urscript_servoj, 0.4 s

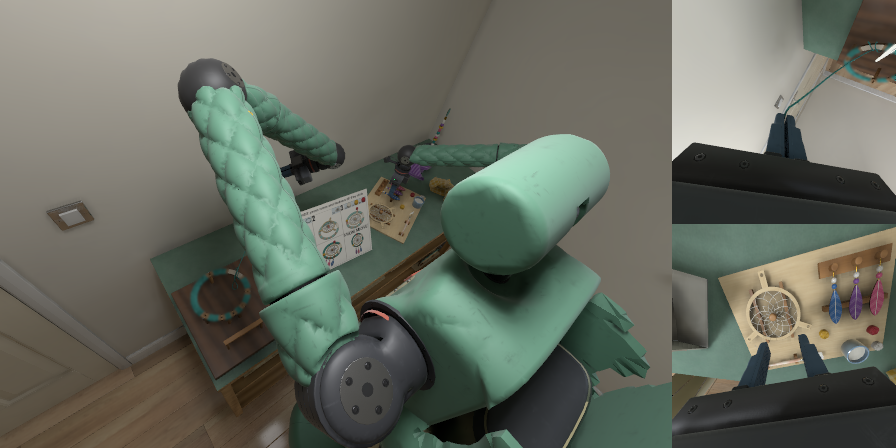R joints 74 80 -102 104 80 -64 3, 621 -611 169, 0 1 -100, 40 -92 -1, 41. L joints 111 -3 -129 99 81 -109 -5, 737 -34 412, 41 81 -42, -91 30 -29, 2. Torso joints 920. Base. Camera 62 371 1130, 42 -49 -76, -61 -78 16
servoj([1.2958, 1.3974, -1.7718, 1.8075, 1.3987, -1.1201, 0.0442]) # right
rq_move(161) # right
servoj([1.9389, -0.0455, -2.2553, 1.7250, 1.4143, -1.8984, -0.0821]) # left
rq_move(250) # left
set_torso([0.920])
set_base([0.000, 0.000, 0.0000])

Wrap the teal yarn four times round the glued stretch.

servoj([2.0050, -0.1541, -2.2982, 1.7005, 1.3177, -1.8981, -0.3460]) # left
rq_move(244) # left
set_base([0.000, 0.000, 0.0001])
